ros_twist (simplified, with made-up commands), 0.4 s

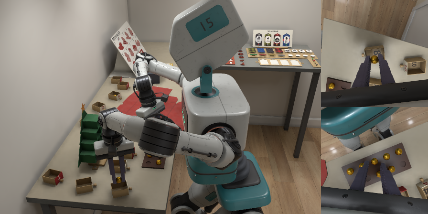R 246 -77 864, -20 16 -97, 65 76 -1, 31. L 400 155 869, -1 0 -100, 97 24 -1, 21. Base. Camera 255 989 1649, -2 -86 -50, -100 4 -3

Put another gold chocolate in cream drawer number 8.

right_twist: {linear: {x: -0.002, y: 0.002, z: -0.007}, angular: {x: 0.00, y: 0.00, z: 0.00}}
right_gripper: {position: 0.031}
left_twist: {linear: {x: 0.000, y: -0.001, z: -0.006}, angular: {x: 0.00, y: 0.00, z: 0.00}}
left_gripper: {position: 0.019}
cmd_vel: {linear: {x: 0.000, y: 0.000}, angular: {z: 0.000}}
